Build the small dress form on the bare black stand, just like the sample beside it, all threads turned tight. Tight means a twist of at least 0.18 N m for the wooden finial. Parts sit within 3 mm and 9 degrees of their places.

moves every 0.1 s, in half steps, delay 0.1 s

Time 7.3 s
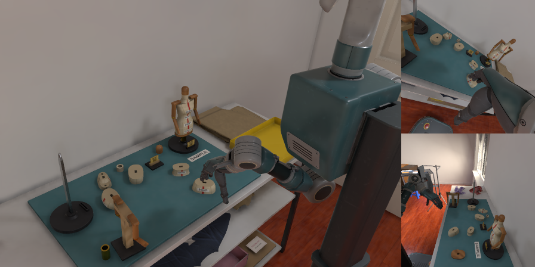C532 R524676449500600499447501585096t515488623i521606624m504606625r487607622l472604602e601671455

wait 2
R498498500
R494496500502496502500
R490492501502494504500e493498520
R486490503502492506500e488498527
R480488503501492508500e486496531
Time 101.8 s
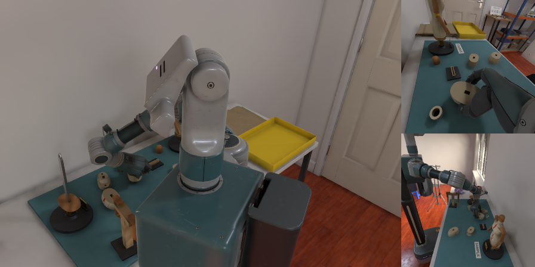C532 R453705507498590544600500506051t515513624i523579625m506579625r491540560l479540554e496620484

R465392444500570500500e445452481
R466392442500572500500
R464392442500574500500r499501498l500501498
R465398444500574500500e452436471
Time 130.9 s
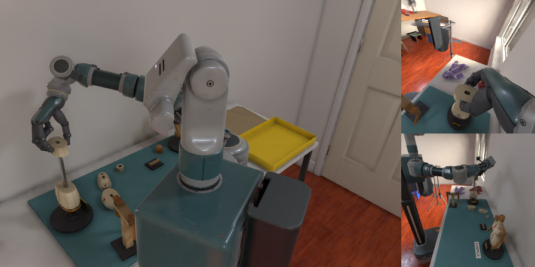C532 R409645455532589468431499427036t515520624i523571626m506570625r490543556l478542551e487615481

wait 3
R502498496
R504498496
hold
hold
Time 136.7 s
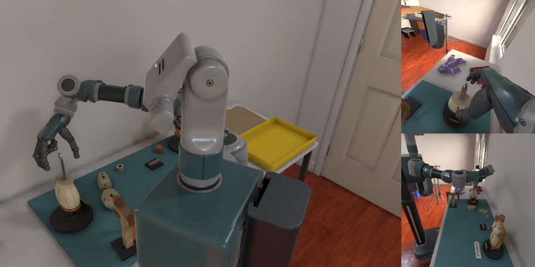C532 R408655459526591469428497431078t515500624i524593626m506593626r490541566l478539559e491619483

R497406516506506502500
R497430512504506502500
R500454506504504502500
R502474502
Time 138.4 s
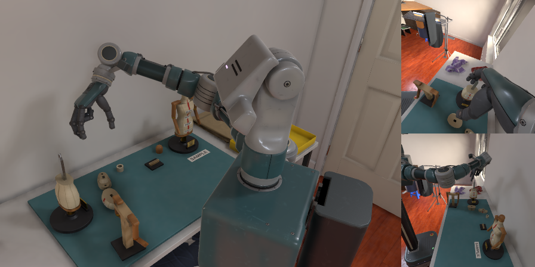C532 R439637466522593471424498435078t515500624i524593626m506593626r490541567l479539560e522612485

hold
hold
hold
hold
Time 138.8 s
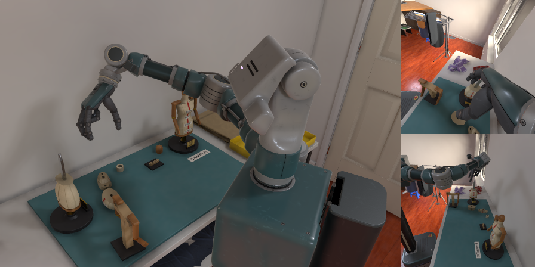C532 R439638466523593471425498434078t515500624i524593626m506593626r490541567l479539560e522612485

hold
hold
hold
hold
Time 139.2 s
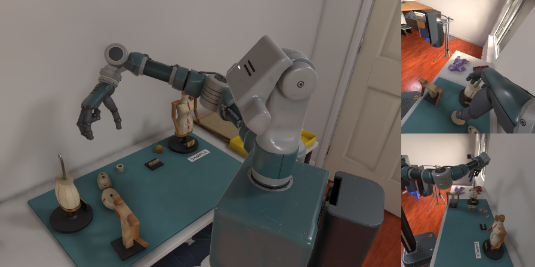C532 R440638466522593471424498435078t515500624i524593626m506593626r490541567l479539560e523612485

hold
hold
R502522500
R502550502504502502500
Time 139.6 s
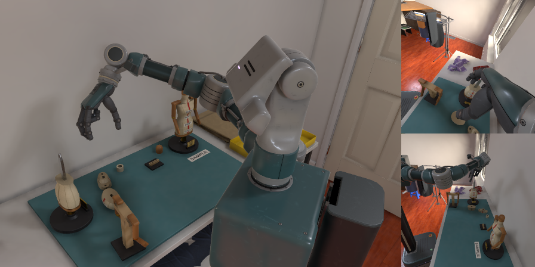C532 R440638466522593471425498434078t515500624i524593626m506593626r490541567l479539560e523613485

R499590508506504502500
R497618512506506504500
R497636514506506504500e514554501
R497638514506504504500e510550497
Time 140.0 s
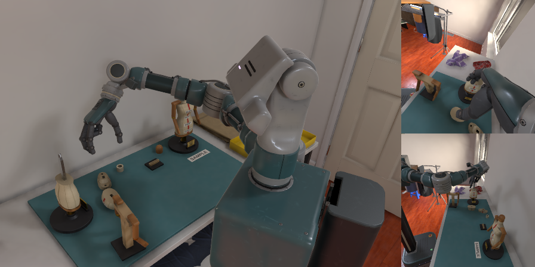C532 R439659468520594474423499437078t515500624i524593626m506593626r490541567l479539560e527623486

R497638514506504504500e500548494
R495636512506504504500
R495624510506504504500
R498610508506504502500
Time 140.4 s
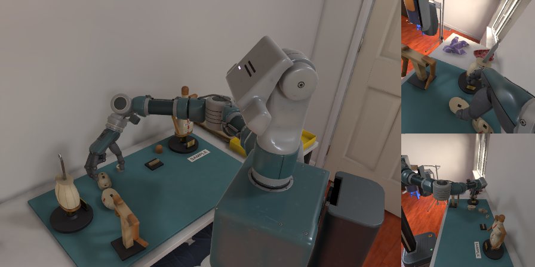C532 R438685472517596477421499439078t515500624i524593626m506593626r490541567l479539560e527631485

R502582504504504502500
R502552500
R502522498
R500506496
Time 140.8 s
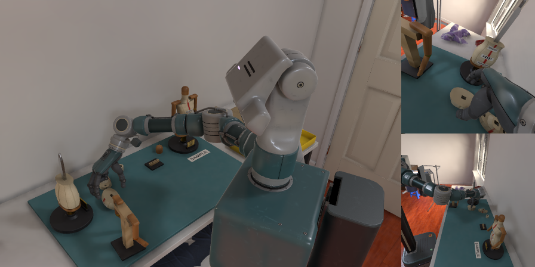C532 R438703473515596478420499441078t515500624i524593626m506593626r490541567l479539560e525639482

hold
hold
hold
R500518498t500506500i500496500m500496500
R500536498
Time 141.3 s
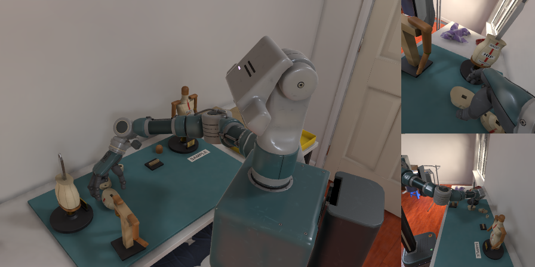C532 R438704473515597479420499441078t515500624i524593626m506593626r490541567l479539560e525640482

R500540496502500500500t500506500i500496500m500496500e487514489
R500528498t500505500i500496500m500495500
R500514496t500505500i500496500m500495500
R502504496t500505500i500496500m500495500
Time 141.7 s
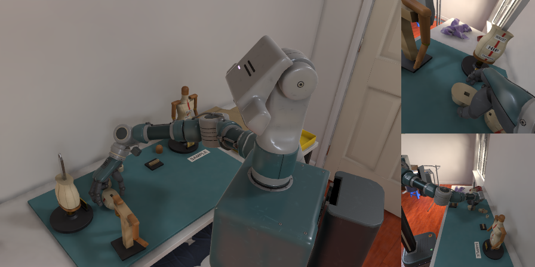C532 R438712473515597479420500441065t515507624i524588626m506587626r490541567l479539560e523643480

Rt500505500i500496500m500495500
Rt500505500i500495500m501495500
Rt500504500i500495500m501495499
Rt500504500i500495500m500494499
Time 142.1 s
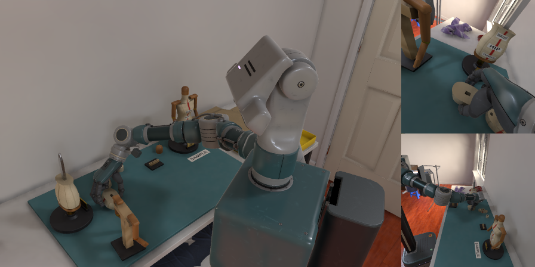C532 R438712473515597479420500441054t515513624i524582626m506581626r490541567l479539560e523642480

Rt500499500i500495500m500499500
Ri500495500
Rt500504500i500499500m500498500r500500499
Rt501511499i500498499m500495498r500500497l500500498
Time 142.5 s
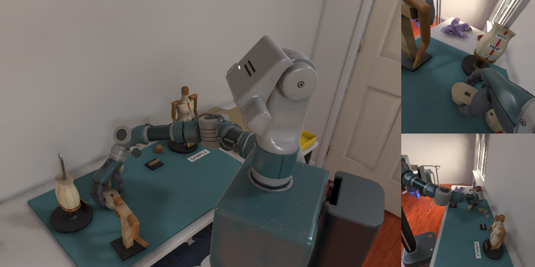C532 R438712473515597479420500441053t515511624i524578626m506580626r490541567l479539560e523642480

Rt501517498i499496499m500493498
Ri499494499r500500497l501500497
R500492498t501515498i499493499m500492498r500500497
R500484498500502500500r500500497l501500498
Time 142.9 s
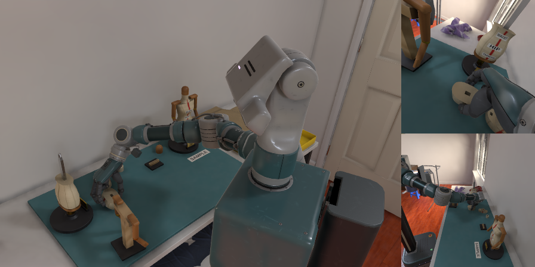C532 R438712473515597479420500441050t515514624i523578625m506580625r490541563l479539557e523642480

R500466498500512500500r500500497l500500498
R498446500500526500500m500492499r500500497l500500498
R492412503500546500500
R486382505502560500500r500501497l500501498e554436533
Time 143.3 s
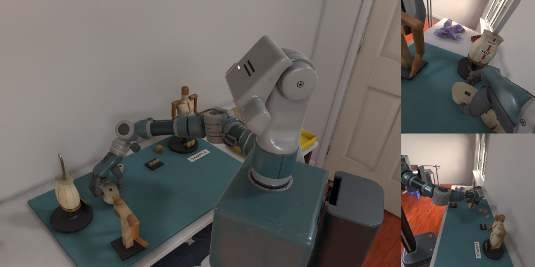C532 R437704474512597477413500452050t515514624i523578625m507579625r490540560l479540555e527640483

R482366505502566502500e546424531
R480364503500568502500e535424522
R480372503498570500500t500515498r499501498l500501498
R480382503498572500500
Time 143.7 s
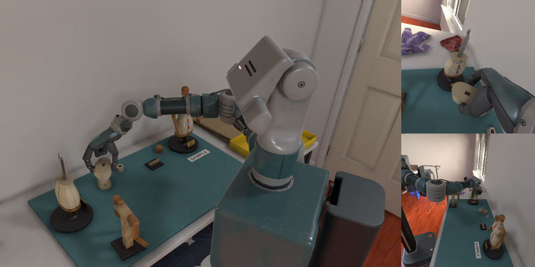C532 R432673475498597475400499503050t515514624i523578625m507579625r490541557l479541552e538621490

R482398499500572500500
R484410497500572502500
R486426493500572502500
R489442491500572500500e468468492
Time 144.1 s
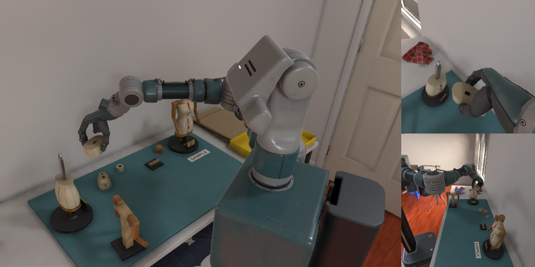C532 R428656476487597478412499547050t515514624i523578625m507579625r490542556l478541551e538614490

R491458489500572500500e457468487
R491470487500574500500
R489478481498572500500
R487480477498572500500
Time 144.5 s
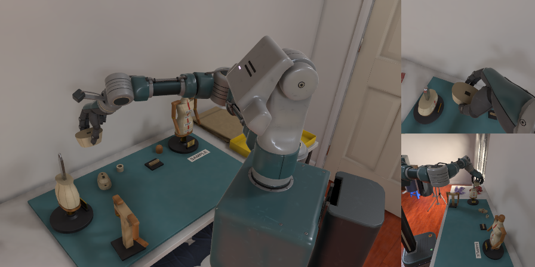C532 R426648474478597487447499585050t515514624i523578625m507579625r490542556l478541551e530607487

R484482473500572500500
R478484467500572500500e405480448
R473484458500572500500e400478436
R469484452498572498500e401474424
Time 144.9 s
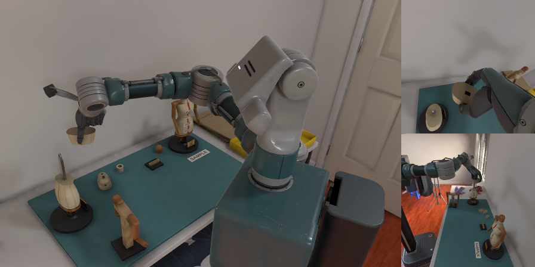C532 R421644469474597499496499600050t515514624i523578625m507580625r490542556l478541551e513604479

R463484446498572498500e400462406
R461486445500570500500e405456392
R463492450502564500500e417468389
R471502458500556500500e432488398
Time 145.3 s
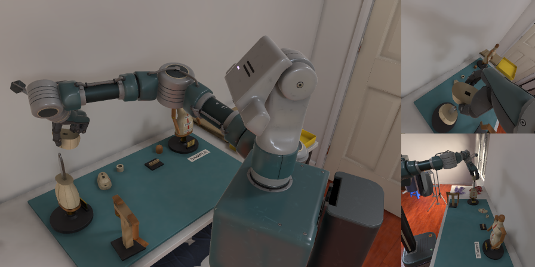C532 R412641458479597513550499586050t515514624i523578625m507580625r490542556l478541551e488595455

R484512473500540502500e452504429
R493518486500526502500
R500514496500512500500
R502504498500504500500
